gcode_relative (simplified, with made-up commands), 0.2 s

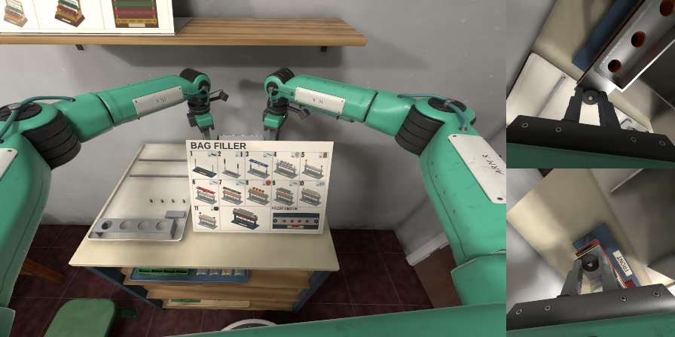R 715 -132 164, 0 0 -100, -87 49 0, 26. L 743 115 161, 0 0 -100, -93 -37 0, 24. Base. Camera 139 -7 626, 69 -6 -72, -8 -100 0

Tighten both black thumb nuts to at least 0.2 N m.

T1 G91 G1 X0.0 Y0.0 Z0.0 A0.0 B0.0 C0.0 S11.6
T2 G91 G1 X0.0 Y0.0 Z0.0 A0.0 B0.0 C-22.5 S12.3
